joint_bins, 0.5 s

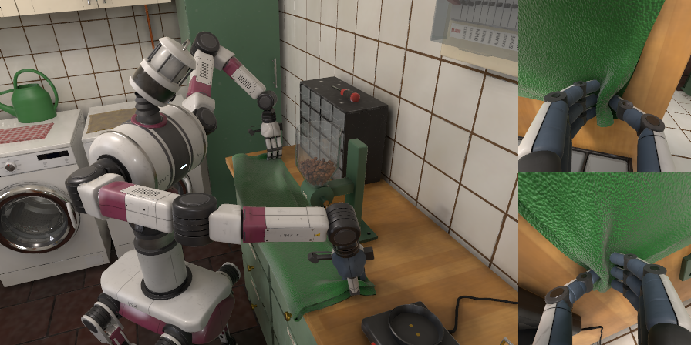R joints 105 6 78 37 -67 -72 -84, 759 -46 903, 10 28 -95, -40 89 22, 14, tips 0 -15 144, 23 17 146, 0 17 147, -23 16 146. L joints 45 138 109 131 -62 -43 -60, 243 527 902, 10 -10 -99, -69 71 -14, 15, tips 0 16 144, 23 -16 146, 0 -17 147, -23 -16 146. Torso joints 153. Camera 920 -774 1640, -43 76 -49, 88 47 -6

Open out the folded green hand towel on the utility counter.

128 128 128 129 128 128 129 0 128 138 124 128 124 127 128 122 126 128 121 127 127 128 129 129 128 128 129 1 128 117 124 128 134 126 128 134 125 128 135 126 128
